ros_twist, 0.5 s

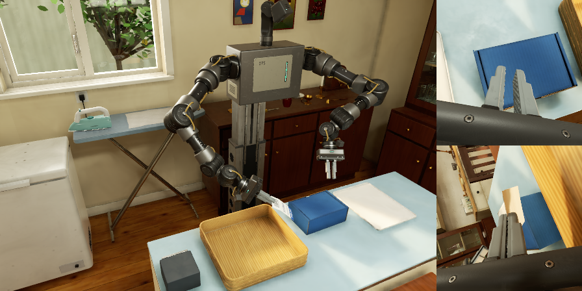R 587 -238 995, 56 71 -43, -18 -40 -90, 0. L 559 81 1019, 58 -26 -77, -41 -91 0, 12. Base. Camera 1467 -809 1795, -83 32 -47, 37 93 -1

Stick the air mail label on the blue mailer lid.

right_twist: {linear: {x: -0.002, y: 0.249, z: -0.007}, angular: {x: 0.00, y: 0.00, z: 0.55}}
right_gripper: {position: 0.000}
left_twist: {linear: {x: 0.000, y: 0.000, z: 0.001}, angular: {x: 0.00, y: -0.01, z: 0.01}}
left_gripper: {position: 0.012}
cmd_vel: {linear: {x: 0.000, y: 0.000}, angular: {z: 0.000}}
